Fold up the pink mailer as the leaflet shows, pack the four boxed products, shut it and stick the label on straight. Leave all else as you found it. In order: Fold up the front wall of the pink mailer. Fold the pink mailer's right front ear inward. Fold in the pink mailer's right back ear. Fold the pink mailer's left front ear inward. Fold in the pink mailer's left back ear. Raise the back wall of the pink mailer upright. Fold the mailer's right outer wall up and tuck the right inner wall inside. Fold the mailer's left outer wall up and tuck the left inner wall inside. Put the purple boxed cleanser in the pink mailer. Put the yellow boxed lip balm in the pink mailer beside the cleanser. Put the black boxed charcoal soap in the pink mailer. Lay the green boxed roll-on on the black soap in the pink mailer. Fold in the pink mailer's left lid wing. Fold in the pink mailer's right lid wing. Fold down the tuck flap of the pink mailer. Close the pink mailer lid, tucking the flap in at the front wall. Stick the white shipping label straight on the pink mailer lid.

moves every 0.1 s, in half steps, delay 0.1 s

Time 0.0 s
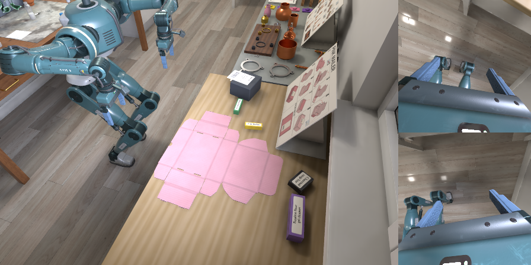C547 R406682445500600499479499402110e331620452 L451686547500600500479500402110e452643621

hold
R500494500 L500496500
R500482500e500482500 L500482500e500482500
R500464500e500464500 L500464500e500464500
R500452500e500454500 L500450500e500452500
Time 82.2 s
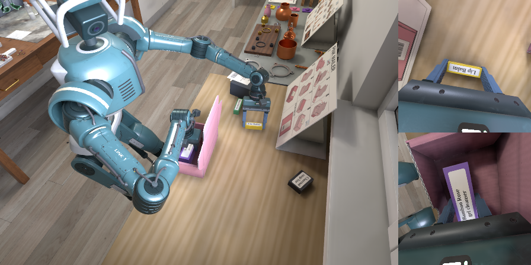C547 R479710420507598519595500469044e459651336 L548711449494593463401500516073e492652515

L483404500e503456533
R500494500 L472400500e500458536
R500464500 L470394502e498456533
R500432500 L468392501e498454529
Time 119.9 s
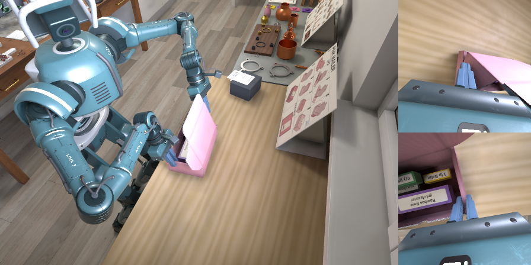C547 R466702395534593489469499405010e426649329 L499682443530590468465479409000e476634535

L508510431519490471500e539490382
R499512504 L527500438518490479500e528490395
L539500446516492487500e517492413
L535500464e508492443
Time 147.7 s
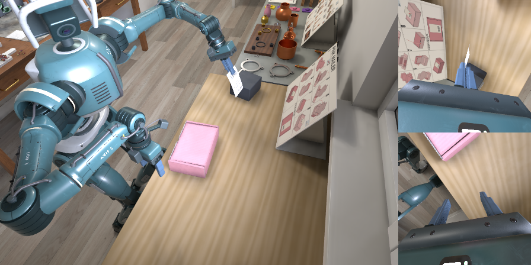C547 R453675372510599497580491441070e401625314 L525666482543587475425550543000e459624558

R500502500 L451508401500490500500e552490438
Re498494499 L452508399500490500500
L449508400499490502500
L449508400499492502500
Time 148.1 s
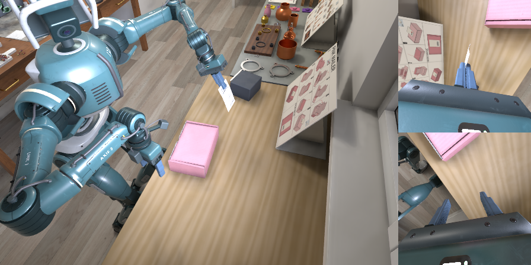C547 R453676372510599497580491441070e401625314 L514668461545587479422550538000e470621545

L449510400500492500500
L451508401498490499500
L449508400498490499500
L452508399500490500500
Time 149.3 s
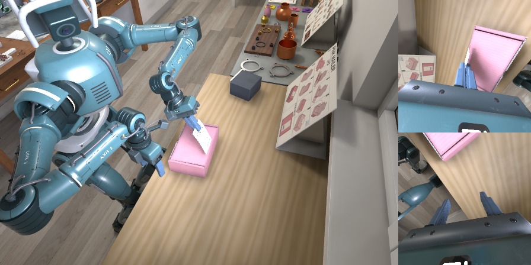C547 R453675372510599497580491441070e401624314 L489672411548587486417550525000e484620491

hold
hold
L499500502
hold
hold
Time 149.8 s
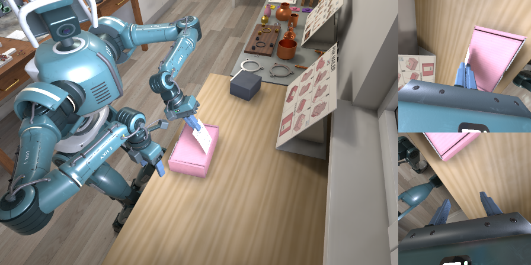C547 R453676372510599497580491441070e401624314 L489672411548587486417550525000e484620491

hold
L499508497
L497516497498498499500
L495522496
L492522497500498500500
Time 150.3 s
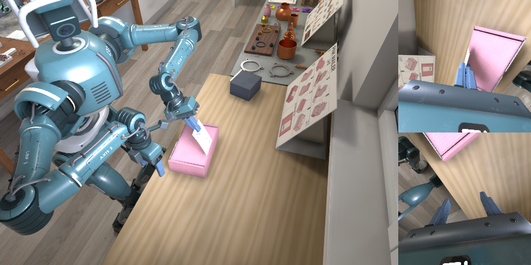C547 R453675372510599497580491441070e401624314 L489674411548587486417550524000e484620491

L482522502
L471524509
L466526511
L467528509
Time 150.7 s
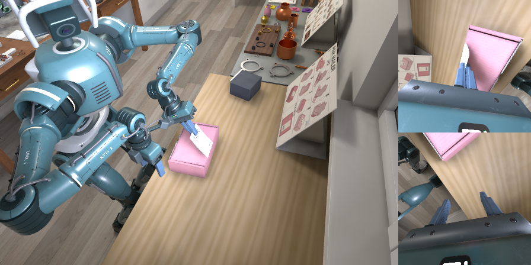C547 R453676372510599497580491441070e401624314 L486678412548587487417550523000e484623490

L470534506
L475536506
L481538506
L485540505
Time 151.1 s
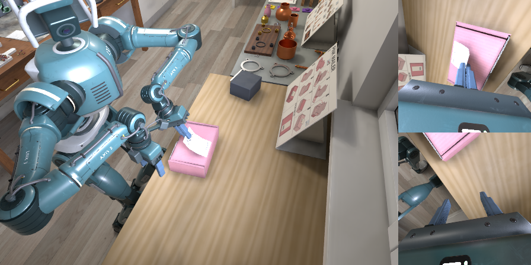C547 R453676372510599497580491441070e401624314 L480684413548586486417550523000e484627488

L490538503
L493534502
L497520501
hold
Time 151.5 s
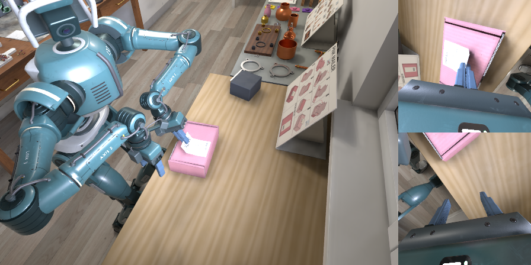C547 R453675372510599497580491441070e401624314 L477693414548586487417550523000e483631487

hold
L500502500499500502524
L500502500501500504540
L500502500503500514540e501496504
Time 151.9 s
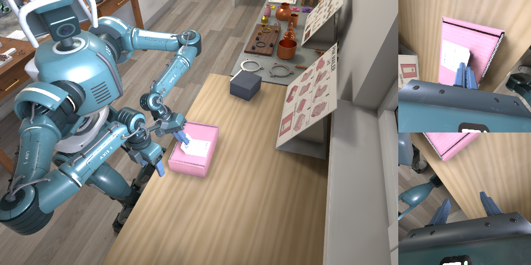C547 R453676372510599497580491441070e401624314 L477694414548587486416550523007e483632488

L502500501507500522540
L502498501509500529540
L500498500508500531540
L498498499508500531538
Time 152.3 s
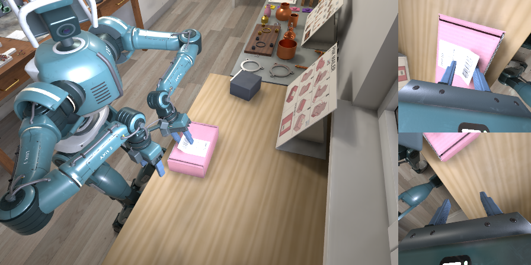C547 R453676372510599497580491441070e401624314 L477694414533594491409534525043e484632489

L500498500509500529500
L500498500509500529500
L504498499509500529508
L526508493507500522500
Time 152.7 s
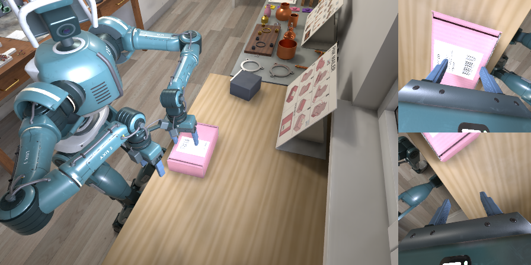C547 R453675372510599497580491441070e401624314 L477693414511599496404512527076e484633490

L545516487504500512500
L536526490
L514528497
L502520501500500500500
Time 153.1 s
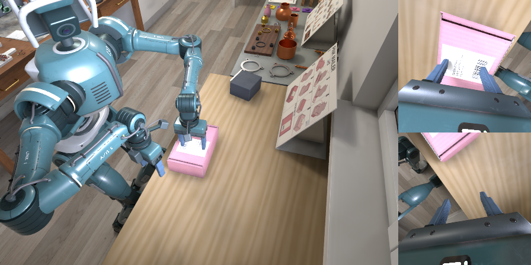C547 R453676372510599497580491441070e401624314 L483697412503600499404503527074e483636488

L502510501500500500460
L502504501500500500460
L502498501500500500460
L502490501
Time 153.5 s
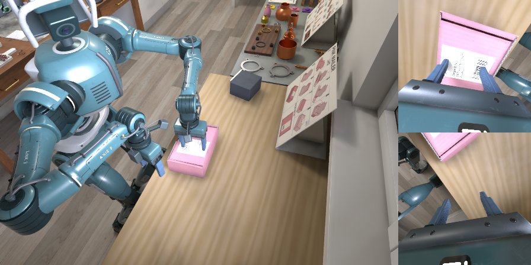C547 R453676372510599497580491441070e401624314 L484697412503600499404504527073e483637488

L500484500
L500488500500500500460
L500498500502500501461
L500512500
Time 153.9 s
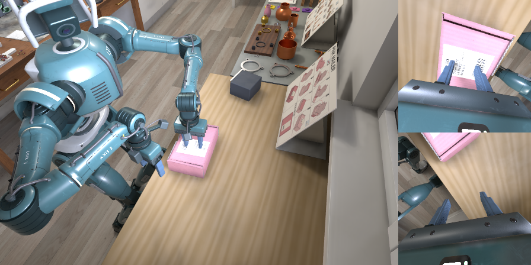C547 R453675372510599497580491441070e401624314 L484695412503600499404504527046e483636488

L498524499500500500500e499506502
L500520500
hold
L497512501
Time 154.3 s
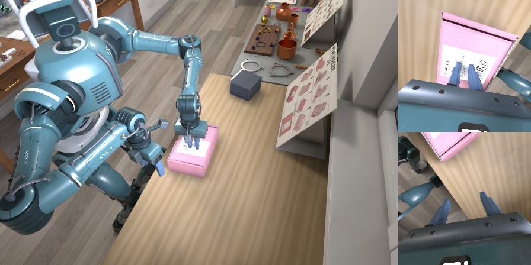C547 R453675372510599497580490441070e401624314 L484697412504600499404504527017e483636488

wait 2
L497482509501498503500
L496452524499496502540
L495436554498488499540
L494442585499480497540
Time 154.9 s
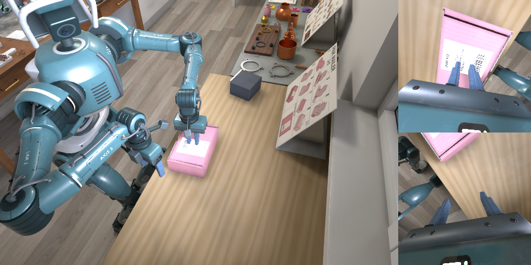C547 R453676371510599497580491441070e401625314 L483691415503600498403503525024e484634490

L493450600499478497540e502470599
L494452602498478499540e493468600
L492452604500476500533
L492452604500476500500
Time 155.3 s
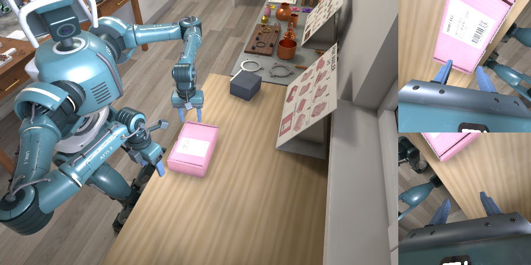C547 R453675372510599497580491441070e401624314 L482681436505600498401505509060e484628510

L492450604500476500500
L494454598500478500500
L497472561501486498500
L498490523
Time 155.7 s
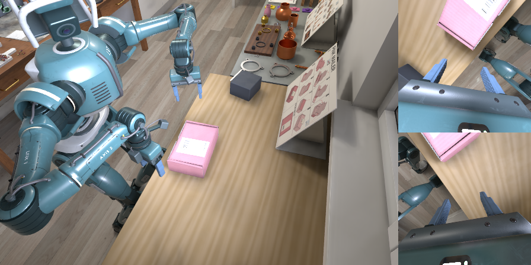C547 R453675372510599497580491441070e401625314 L480671456506600498400506493080e478624531

hold
hold
hold
hold
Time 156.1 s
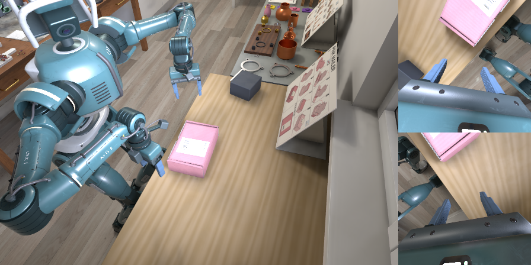C547 R453676372510599497580491441070e401625314 L480671457507600498401506492080e477623533

hold
hold
hold
hold
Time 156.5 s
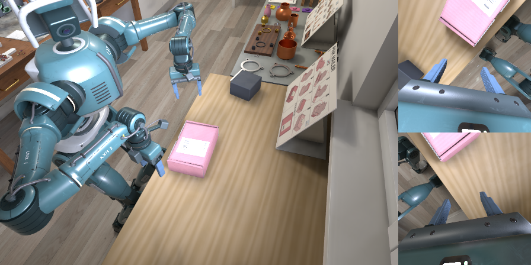C547 R453675372510599497580491441070e401625314 L480671457507600498401506492080e477623533

hold
hold
hold
hold
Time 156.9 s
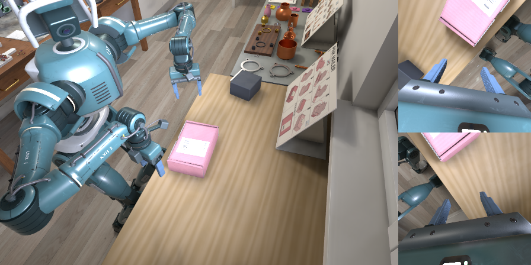C547 R453675372510599497580491441070e401625314 L480671457507600498401506492080e477623533

done
